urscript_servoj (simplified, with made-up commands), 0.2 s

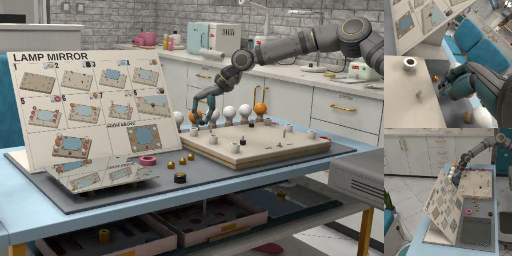R joints 11 59 51 71 -37 32 0, 605 248 907, -8 11 -99, 80 59 0, 6, tips 12 28 104, 21 50 106, 5 44 104. Torso joints 538. Base. Camera -532 1096 1234, 79 -56 -24, -57 -82 4
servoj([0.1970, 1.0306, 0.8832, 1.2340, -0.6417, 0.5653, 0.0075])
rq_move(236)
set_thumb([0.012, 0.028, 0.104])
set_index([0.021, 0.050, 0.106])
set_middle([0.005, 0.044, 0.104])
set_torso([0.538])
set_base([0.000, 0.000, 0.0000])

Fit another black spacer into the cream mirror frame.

servoj([0.2072, 0.7768, 0.8139, 1.5048, -0.6659, 0.4657, 0.3332])
rq_move(255)
set_thumb([0.014, 0.037, 0.102])
set_index([0.019, 0.043, 0.104])
set_middle([0.005, 0.043, 0.103])
